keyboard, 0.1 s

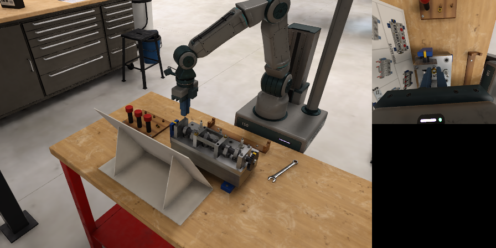R -3 592 915, 0 100 0, 58 0 81, 12. Base. Camera 783, 0 58 81, 100 0 0

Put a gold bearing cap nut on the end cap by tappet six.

> f2 x12
